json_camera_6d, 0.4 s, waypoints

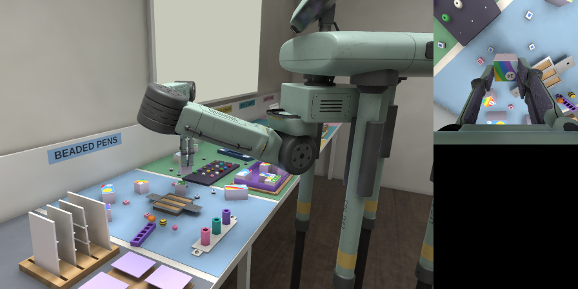R -115 54 1072, -2 97 26, 39 24 -89, 39. Base. Camera 460, 1 -97 -26
{"arm": {"position": [-0.115, 0.054, 1.072], "rotation": [0.919, -0.085, 0.384, 0.393, 0.242, -0.887], "gripper": 0.039}, "base": [0.000, 0.000, 0.000]}

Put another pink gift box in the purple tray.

{"arm": {"position": [0.018, 0.039, 1.134], "rotation": [0.996, -0.010, 0.087, 0.086, 0.256, -0.963], "gripper": 0.036}, "base": [0.000, 0.000, 0.000]}
